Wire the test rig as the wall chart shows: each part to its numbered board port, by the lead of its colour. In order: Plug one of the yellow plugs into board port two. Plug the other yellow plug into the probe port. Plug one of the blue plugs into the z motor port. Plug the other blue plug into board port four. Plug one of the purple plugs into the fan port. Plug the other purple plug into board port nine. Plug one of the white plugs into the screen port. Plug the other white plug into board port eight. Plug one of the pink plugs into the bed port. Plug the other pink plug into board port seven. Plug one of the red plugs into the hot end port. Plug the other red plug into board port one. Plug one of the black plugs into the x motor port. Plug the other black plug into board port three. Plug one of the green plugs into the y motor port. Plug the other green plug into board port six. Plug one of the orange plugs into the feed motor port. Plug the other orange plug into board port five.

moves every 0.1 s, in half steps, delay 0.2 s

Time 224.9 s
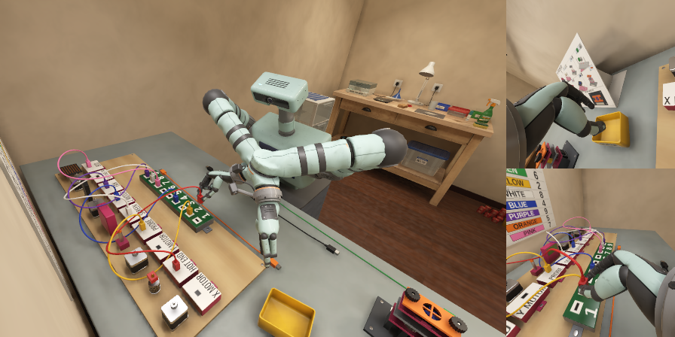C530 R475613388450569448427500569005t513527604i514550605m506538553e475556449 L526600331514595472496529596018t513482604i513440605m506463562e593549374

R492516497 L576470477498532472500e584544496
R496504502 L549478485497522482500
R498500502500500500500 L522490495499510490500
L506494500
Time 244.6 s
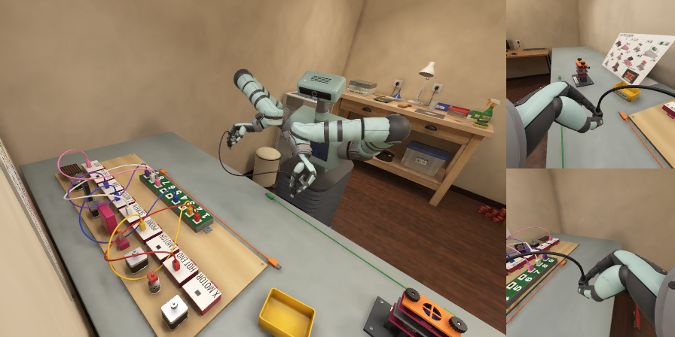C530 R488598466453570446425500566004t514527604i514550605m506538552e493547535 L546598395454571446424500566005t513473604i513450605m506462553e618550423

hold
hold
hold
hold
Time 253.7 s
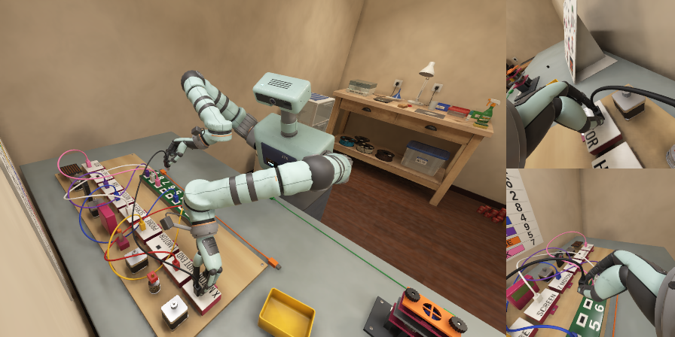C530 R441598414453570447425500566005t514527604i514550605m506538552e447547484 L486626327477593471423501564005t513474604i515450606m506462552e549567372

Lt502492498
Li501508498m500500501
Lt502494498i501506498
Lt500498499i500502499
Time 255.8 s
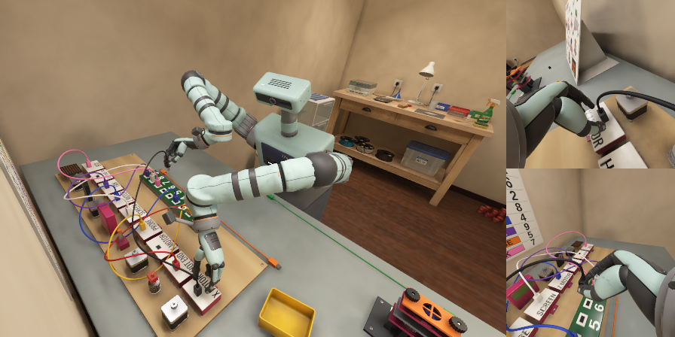C530 R442599414453570447425500566005t514527604i514550605m506538552e448547482 L489621330477593470423502564018t512482605i513439606m505463562e553562372

R575544451502504502500 L549458515500528476500
R571550451 L553462510498538468500
R541550459e536526434 L552462507498542466500
R510548471e517530457 L552462507498542464500
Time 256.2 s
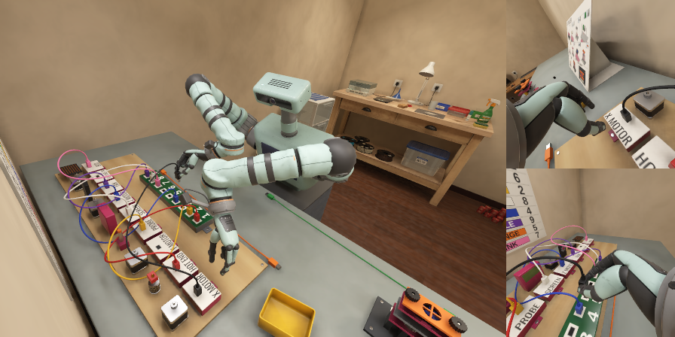C530 R456607405450570449427498568005t514527604i514550605m506538552e459550463 L498612334485595473436511576018t512482605i513439606m505463562e563552373

R495536484 L552462507498542464500
R490522493 L552466507498542464500e556484498
R496508498 L552464507498544464500e561492492
L554464508498544464500e563500490
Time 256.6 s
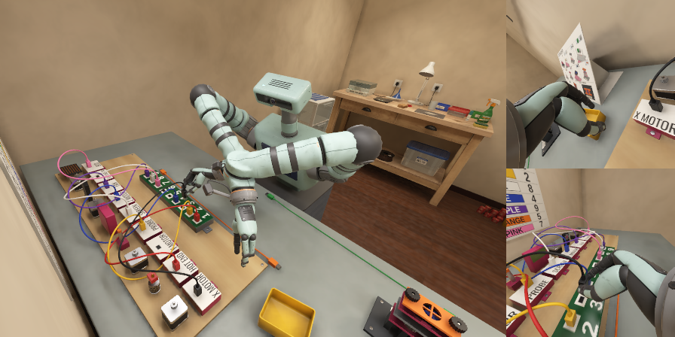C530 R459617399450570449427498568005t514527604i514550605m506538552e461554457 L510605336502597474470525592018t512482605i513439606m505463562e576545374

L554464508498542466500e565506488
L550466507498540466500e565514486
L542472507498534472500e551518489
Rt500514496 L530480506497524480500e534512494
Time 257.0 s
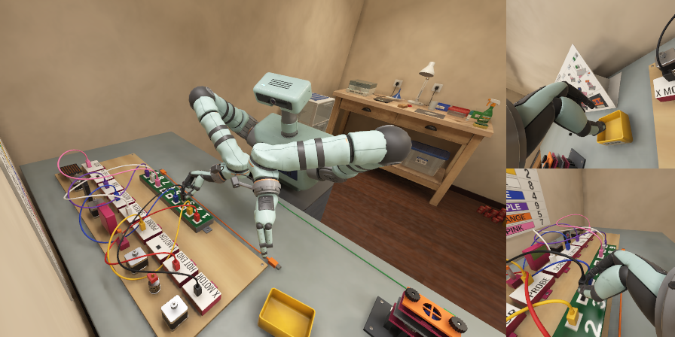C530 R458618399451570448427498568005t514527604i514550605m506538552e461554457 L523598337518594470509529595018t512482605i513439606m505463562e592546373

R498498502 L514486505499512488500
hold
hold
L500498502
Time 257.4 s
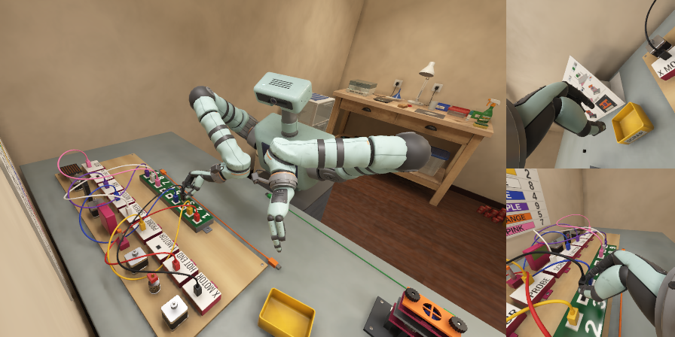C530 R458618398451570448427498568005t513526604i514549605m506538552e461555457 L528594338525590465527528592018t512482605i513439606m505463562e598547373

hold
R500500502498502500500
R496506502498502502500
R494512502498502502500
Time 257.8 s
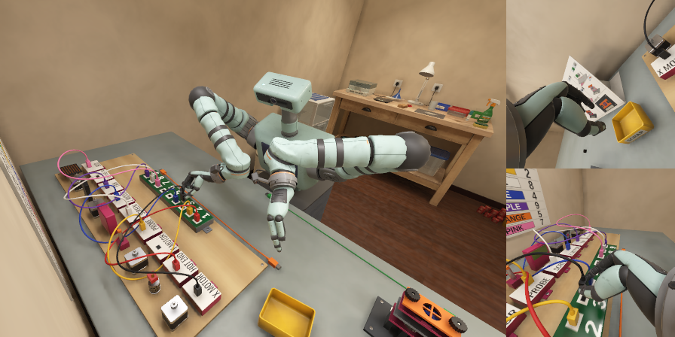C530 R458618398451570448427498568005t513526604i514549605m506538552e461555457 L528594337526590466527527592018t512482605i513439606m505463562e598547372

R496516504
R498514504e503508492
R500510502t503514496e507504492
R500508502e502506494
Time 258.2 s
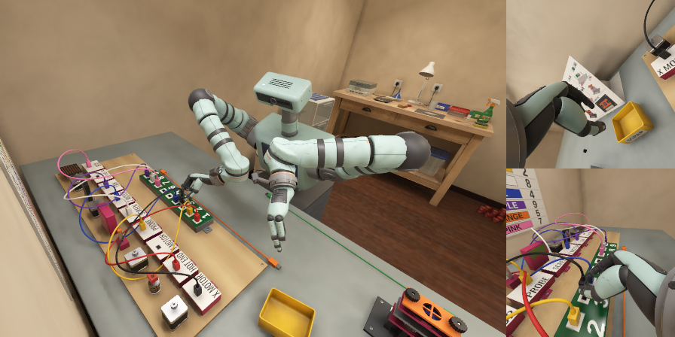C530 R457622398449569448428499569005t513526604i514549605m506538552e461557455 L528594337526590466527527592018t512482605i513439606m505463562e598547372

R500508502
R500504504498498500500
R498504504
R498502502
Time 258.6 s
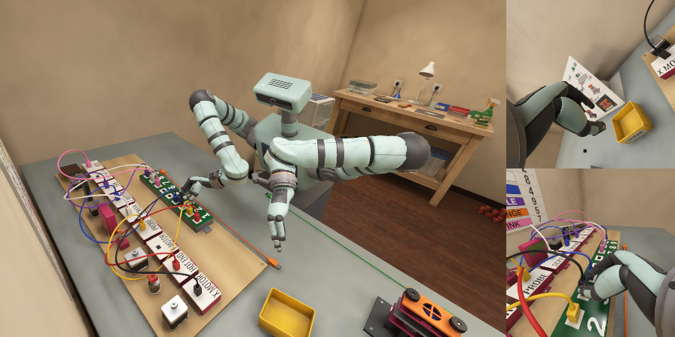C530 R457624398449569448427499569005t515526605i514549605m506538552e461557455 L528594337526590466527527592018t512482605i513439606m505463562e598547372

Rt499514495
hold
hold
R500498502513500489500t500523491i503477489m500500501
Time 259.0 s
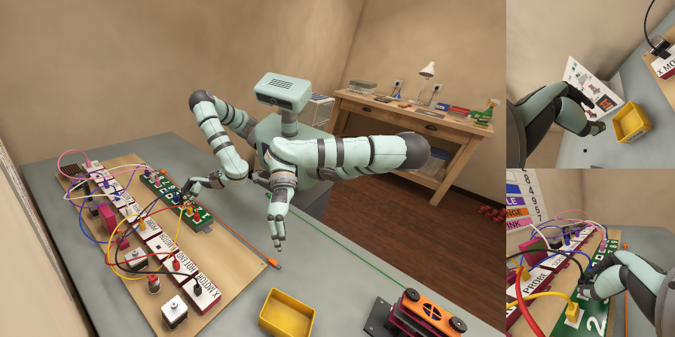C530 R457624398450568447427499568005t515526605i514549605m506538552e461557455 L528594338526590466527527592018t512482605i513439606m505463562e598547372

R498494500524500478500t502532484i506468481
R496496500526500474500t502533484i506468480
R496496500526500474500
R498498500528500474500m500500499
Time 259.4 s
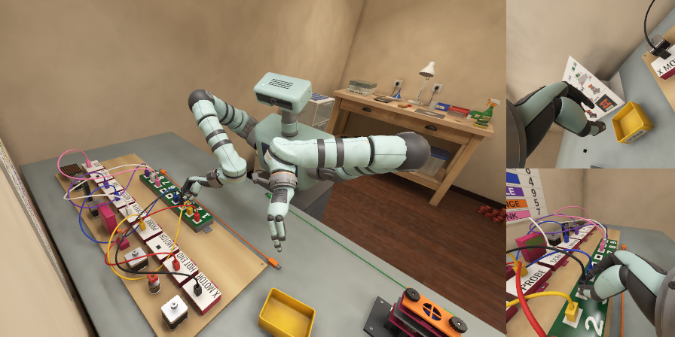C530 R457624398459581458427499568004t515527604i514549605m506538553e460557456 L528594337526590466527527592018t512482605i513439606m505463562e598547372

R498502500526500476500t502533483
R500512502515500485500
R500522502506498494500
R498528502
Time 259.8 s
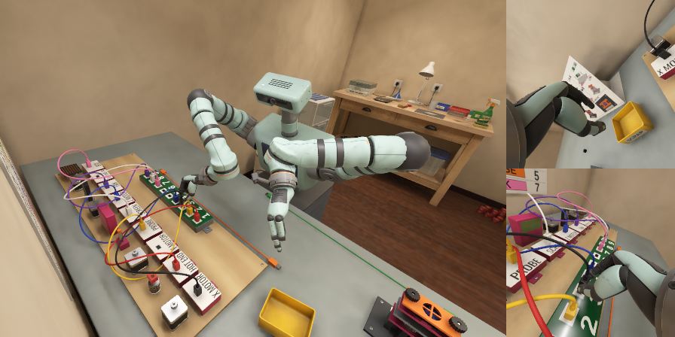C530 R457625398473592472427499568003t515527604i514549605m506538552e459558456 L528594338526590466527527592018t512482605i513439606m505463562e598547372

R498526502
R498520502
hold
R496508502
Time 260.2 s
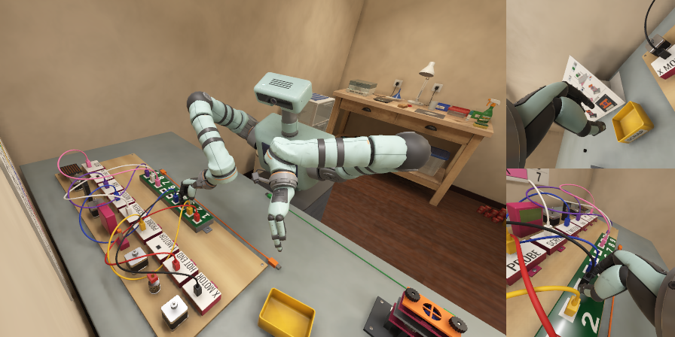C530 R457628398473592472426499568003t515527604i514549605m506538552e459560455 L529594338526590466527528592018t512482605i513439606m505463562e598547372

R498502502
R498502502
hold
hold
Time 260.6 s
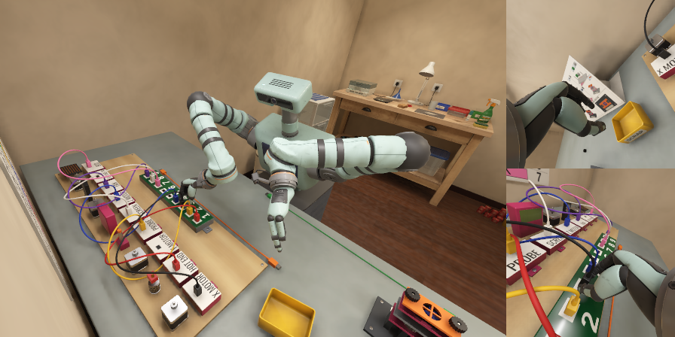C530 R457628398473592473426499568003t515527604i513549605m506538552e459559455 L528595337526590466527527592018t512482605i513439606m505463562e597547372

hold
R498500502t502526488i505475487
R498496502t500509497i501491497
Rt500499500i500501500
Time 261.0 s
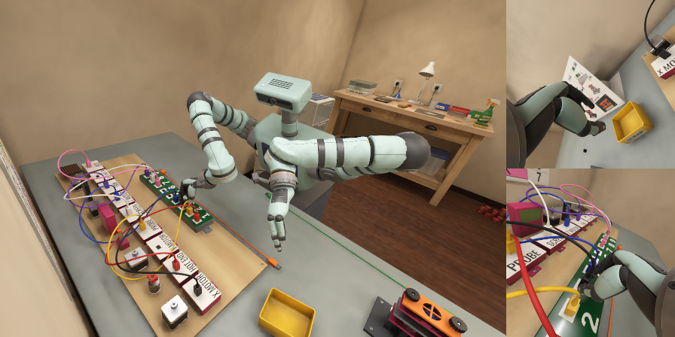C530 R457627398473592473426499568003t515527604i513549605m506538552e459559455 L528594338526590466527527592018t512482605i513439606m505463562e598547372

R500494502t500499500i500501500
R500482502502500496500t500499500i500502500
R498470498504498494500t500499500i500502500
R498464496505496492500t500496500i500504500m500500502
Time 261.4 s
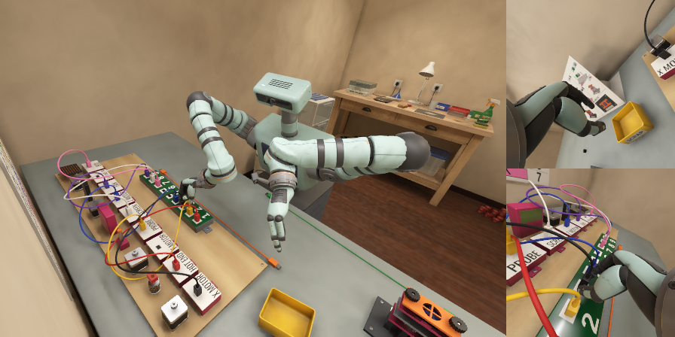C530 R457627398474593473426499568007t514525604i513551605m506538552e459558456 L528594337526590466527527592018t512482605i513439606m505463562e598547372

R498466496505496492500t499497500i500505500m500498503
R498478498t499498500i500503500m500498506
Rt499500500m500499506
Rm499500505
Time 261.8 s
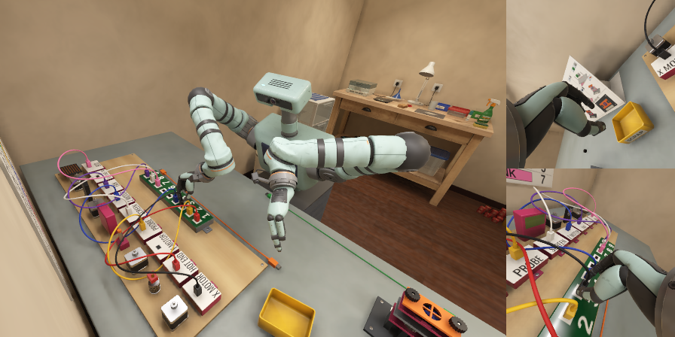C530 R457620397479595476425500566012t514522604i513556605m506536555e460555457 L528594338526590466527527592018t512482605i513439606m505463562e598547372

hold
Rm500500502
hold
R500498504t500505500i500495500m500501502
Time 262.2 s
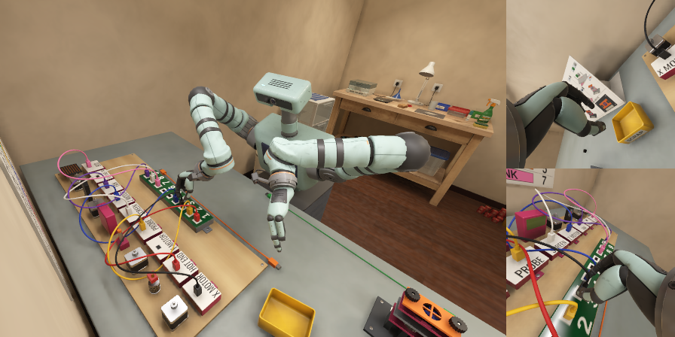C530 R457620397479595476425500566012t513522604i513556605m505536561e461555457 L528594337526590466527527592018t512482605i513439606m505463562e598547372

hold
R502500504t499505500i500495500
R502500506t499504500i500495500
R502504504t500502499i500497499
R500514502t501511497i502488496m500500498
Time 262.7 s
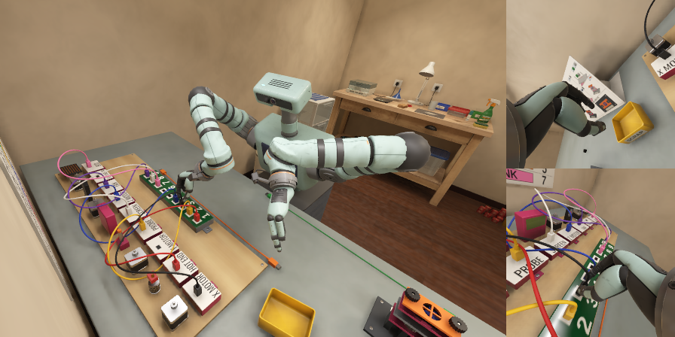C530 R457620397479595476425500566005t513527604i513551606m505537562e460555457 L528594337526590466527527592018t512482605i513439606m505463562e598547372

R500522502t500502499i500497499m500500499
R500528502t501510497i502490497m500500499
R498530500502500498500t501518493i503482492m500500497
R498522498t502523489i504477488
